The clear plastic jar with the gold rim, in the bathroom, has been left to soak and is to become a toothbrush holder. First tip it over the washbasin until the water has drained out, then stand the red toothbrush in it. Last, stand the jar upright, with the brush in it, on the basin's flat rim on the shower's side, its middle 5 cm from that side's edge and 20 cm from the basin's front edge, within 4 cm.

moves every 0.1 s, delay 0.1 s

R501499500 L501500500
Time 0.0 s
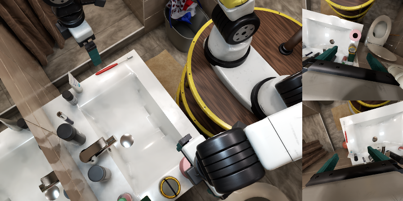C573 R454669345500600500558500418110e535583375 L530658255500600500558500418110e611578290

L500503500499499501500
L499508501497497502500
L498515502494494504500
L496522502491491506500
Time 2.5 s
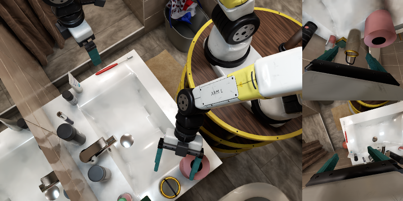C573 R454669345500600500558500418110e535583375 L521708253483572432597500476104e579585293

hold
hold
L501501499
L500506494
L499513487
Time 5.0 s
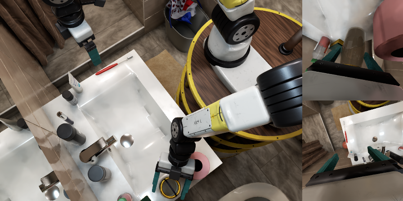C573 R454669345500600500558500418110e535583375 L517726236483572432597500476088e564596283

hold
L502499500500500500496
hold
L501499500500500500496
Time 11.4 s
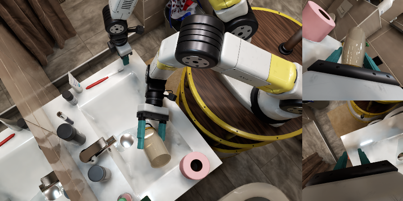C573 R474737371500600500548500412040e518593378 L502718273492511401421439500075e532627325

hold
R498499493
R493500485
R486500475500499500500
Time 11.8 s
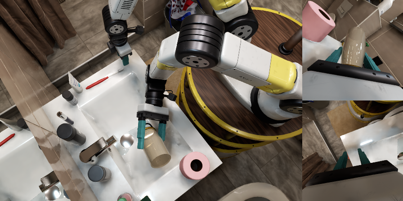C573 R473737369500600500548500412040e518593378 L502718273492511401421439500075e532627325

R481500469500498500500
R484499473500498500500
R489499481
R495499490500499500500
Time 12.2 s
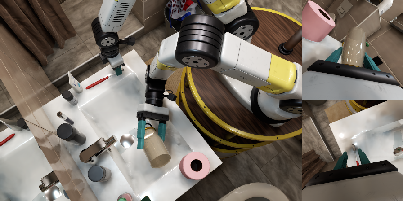C573 R466737358500600500550500413040e513596372 L502718272492511401421439500075e532627325

hold
hold
hold
hold
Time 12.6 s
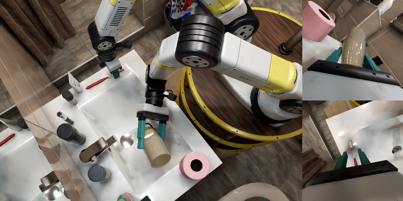C573 R464737355500600500551500414040e512596370 L502718273492511401421439500075e532627325

R502505500
R502511499
R501512499
R501510500
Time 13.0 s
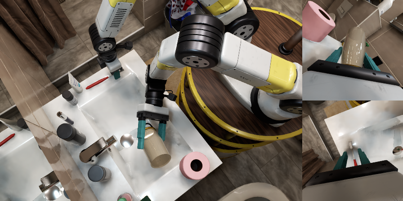C573 R465739355500600500551500414040e511598370 L502718273492511401421439500075e532627325

hold
R501501500
hold
R501500500500500500494
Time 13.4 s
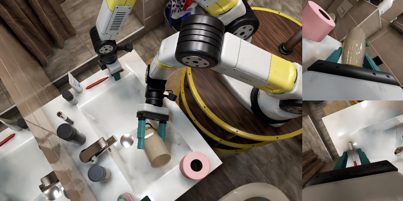C573 R464743355500600500551500414040e509599369 L502718273492511401421439500075e532627325

hold
hold
R502500499500500500494
hold
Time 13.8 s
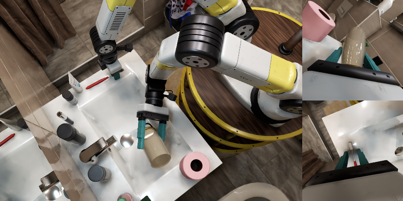C573 R464743355500600500550500414034e509599369 L502718273492511401421439500075e532627325

R502500499500500500494
hold
R501500500500500500494
hold
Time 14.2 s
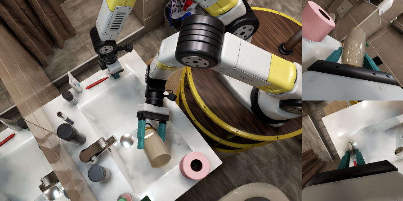C573 R464743355500600500550500414022e509599369 L502718273492511401421439500075e532627325

R501500500500500500494
hold
R502500500500500500497
hold
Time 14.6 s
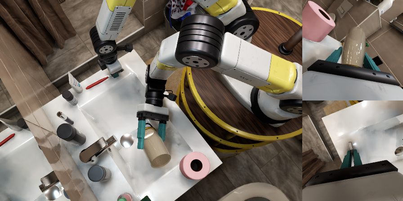C573 R464743355500600500550500414010e509599369 L502718273492511401421439500075e532627325

R502500500500500500497
hold
hold
hold
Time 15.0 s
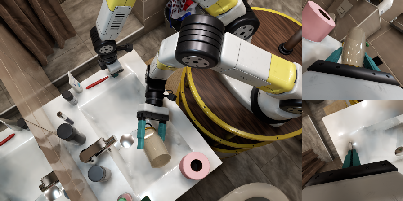C573 R464743355500600500550500414004e509599369 L502718273492511401421439500075e532627325

hold
R503490500500501500504 L500499502503500502500e501497493
R505481501499503499500 L498500504507500503500
R507474500498507496500 L497501507511500505500
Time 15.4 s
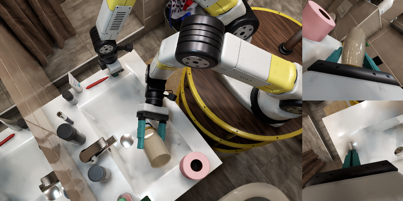C573 R465741355500600500550500413004e510598369 L502718273492512401421438499075e532627324

R509472500498512492500 L495502510514500506500
R508470499498515491500 L494502511516500507500
R508469498497515491500 L493503511517500507500
R509469498497515491500 L493502512517501507500
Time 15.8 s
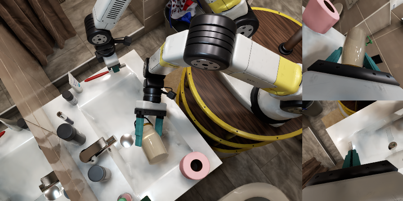C573 R467730356509600496535493406004e516594373 L499719277490531405427433486075e537619319

R509470499497515491500 L493502513517501507500
R508471498497515491500 L493502512517500507500
R508472497496515491500 L493502512517500507500
R507473495496515490500 L493501513517501507500
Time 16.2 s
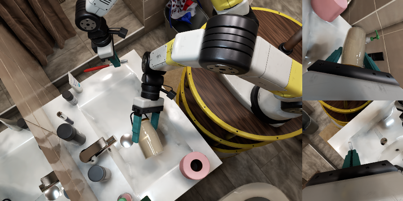C573 R471717355520597488511486402004e521591376 L495720282485552416434432469075e543610312

R506475494496515490500 L493501513517500508500
R506479491495514490500 L492501513517500508500
R506482489494514490500 L492501513517501507500
R505483488494514490500 L493500513517501507500
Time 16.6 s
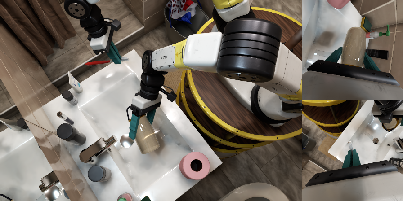C573 R473707353529593478489480403004e522590378 L492721287479568430441434454075e550603305

R504483488494514491500 L493500514517500507500
R503483487494514491500 L493500514517500507500
R503484487493514490500 L492499514517500507500
R504484487493514490500 L492499514517501507500
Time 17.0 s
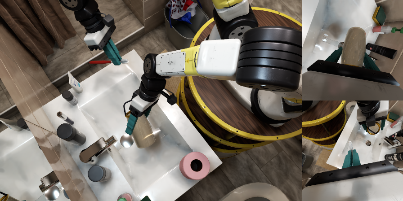C573 R474699347537585461463475411004e522590380 L488722294469582452448443436075e557598298

R504483487493514490500 L492499514517501507500
R503483487494513490500 L493499514517500508500
R502483487494513490500 L492498514517500508500
R503483487493513490500 L492498514517501507500e507500483
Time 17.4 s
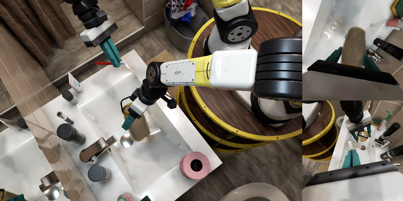C573 R475692341539574445442474423004e521591381 L484722301460588474453456423075e562595291

R504482487492513490500 L492498514516501507500e506501483
R503481486491512490500 L492498514516500508500
R502481486491512490500 L493497514517500508500
R503481486490511489500 L494498514517501507500
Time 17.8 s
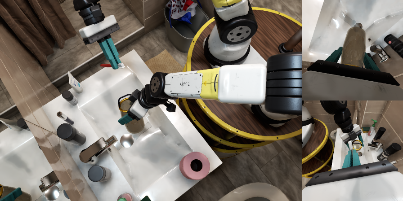C573 R476685336538563432426476437004e522591383 L480721306451587494456469416075e565595285

R503480486489510489500 L494498514517501507500
R502481487489509489500 L493497514517500507500
R503481487488509490500 L492496512516500507500
R503480487488508490500 L493496510513500506500
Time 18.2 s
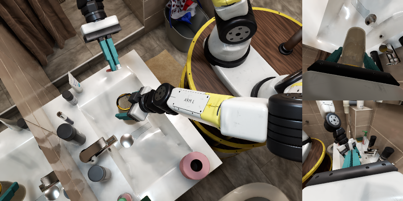C573 R476677330534546418414481453004e521591385 L477721312443581515458487410075e566602267

R502480487488508490500 L496496507509500505500
R502480487487508489500 L499497503505500503500
R502480488487508489500
R502484488488508490500
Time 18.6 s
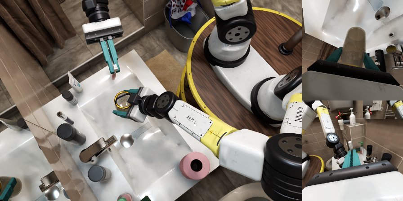C573 R476669324529525408406488468004e521591386 L474719316437573528459499409075e567613252

R503489487489508491500
R504501487492506493500
R505510489494503496500
R504508493497501498500
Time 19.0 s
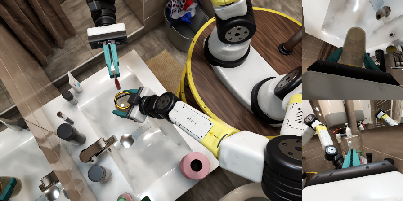C573 R477664318519503402402499481004e519593386 L474719316437572529459500409075e567614252

hold
hold
hold
R501500500
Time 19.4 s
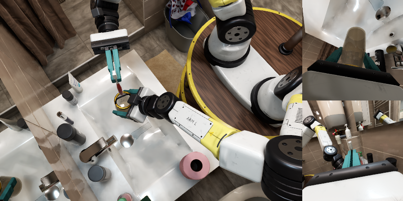C573 R478666316518500402402500482004e517594386 L474719316437572529459500409075e567614252

hold
R502504500
R502513499
R501525499
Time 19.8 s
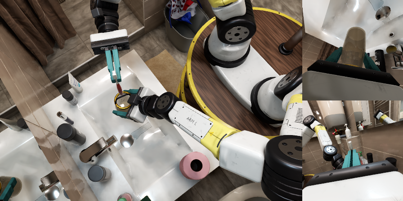C573 R478667316518500402402500482004e516595386 L474719316437572529459500409075e567614252

R501535499
R501541500
R501542500
R501539500
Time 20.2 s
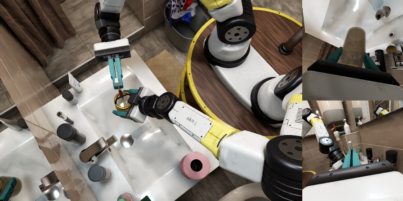C573 R477681316518500402402500482004e506603386 L474719316437572529459500409075e567614252

R502535500
R502528500
R502520500
R502511500
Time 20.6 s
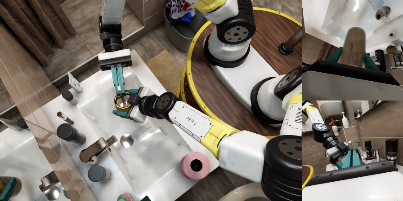C573 R478696316518500402402500482004e496614386 L474719316437572529459500409075e567614252

R502504500
hold
hold
hold
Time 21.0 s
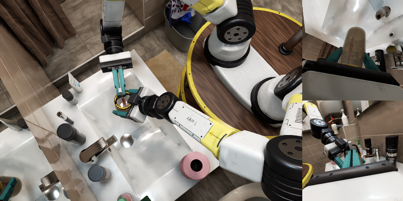C573 R478700316518500402402500482004e494617386 L474719316437572529459500409075e567614252

R501499500500500500521
hold
hold
hold
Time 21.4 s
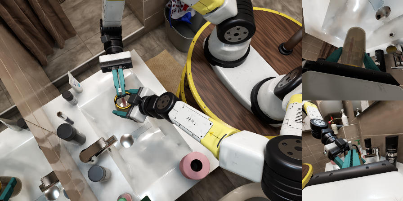C573 R478700316518500402402500482004e494617386 L474719316437572529459500409075e567614252

hold
hold
R501498505
R499498514
